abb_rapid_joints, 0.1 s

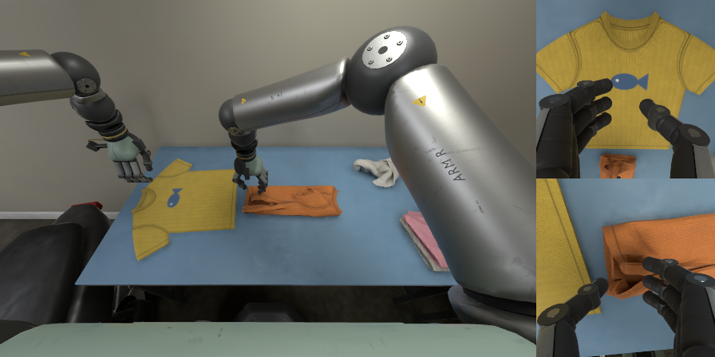R joints 114 -9 -126 78 -57 31 -92, 544 61 91, 0 -4 -100, 0 -100 4, 39, tips 0 -29 145, 23 28 147, 0 28 147, -23 28 147. L joints 132 50 -141 94 -72 24 -54, 540 413 165, 0 0 -100, 100 0 0, 32, tips 0 26 145, 23 -24 147, 0 -24 147, -23 -24 146. Torso joints 658. Base. Head 0 49. Camera 133 3 602, 66 0 -75, 0 -100 0
T_ROB_R: MoveAbsJ [114.2,-9.3,-126.2,78.1,-57.4,30.7,-91.8], vmax, fine, tool0;
T_ROB_R: g_MoveTo 39.3;
T_ROB_R: Set_thumb [0.0,-29.3,144.8];
T_ROB_R: Set_index [23.0,27.7,146.5];
T_ROB_R: Set_middle [0.0,27.7,146.6];
T_ROB_R: Set_ring [-23.0,27.7,146.5];
T_ROB_L: MoveAbsJ [132.4,49.9,-140.9,93.8,-72.4,24.5,-54.0], vmax, fine, tool0;
T_ROB_L: g_MoveTo 31.7;
T_ROB_L: Set_thumb [0.0,25.7,145.2];
T_ROB_L: Set_index [23.0,-23.6,146.5];
T_ROB_L: Set_middle [0.0,-23.7,146.7];
T_ROB_L: Set_ring [-23.0,-23.6,146.4];
Set_torso [658.1];
Set_base [0.0,0.0,0.0];
Set_head [0.1,48.7];

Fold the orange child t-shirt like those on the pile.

T_ROB_R: MoveAbsJ [113.2,-9.7,-126.5,77.8,-57.0,30.0,-91.6], vmax, fine, tool0;
T_ROB_R: g_MoveTo 39.6;
T_ROB_R: Set_thumb [0.0,-29.0,144.8];
T_ROB_R: Set_index [23.0,27.9,146.5];
T_ROB_R: Set_middle [0.0,27.5,146.5];
T_ROB_R: Set_ring [-23.0,27.5,146.5];
T_ROB_L: g_MoveTo 31.9;
T_ROB_L: Set_thumb [0.0,25.5,145.1];
T_ROB_L: Set_index [23.0,-23.7,146.5];
T_ROB_L: Set_middle [0.0,-23.8,146.7];
T_ROB_L: Set_ring [-23.0,-23.8,146.4];
Set_head [0.3,48.7];
